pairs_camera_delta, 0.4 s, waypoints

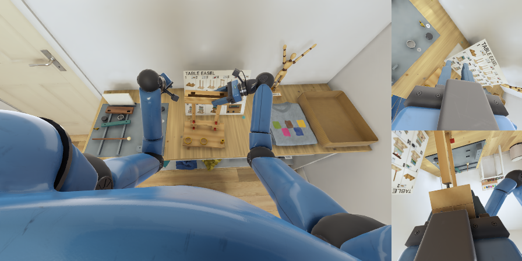R 94 -160 699, -86 20 47, -6 87 -48, 54. L -144 -213 707, 7 -19 98, 75 -64 -18, 27. Base. Camera 1593, 0 -48 -88

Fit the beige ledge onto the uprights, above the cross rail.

R: position x=+1 y=+67 z=+120 rotation rx=-0.5 ry=+0.0 rz=+0.0 grip=-10 | L: position x=+0 y=+0 z=+0 | base forward=+0 left=+0 turn_left=+0.0
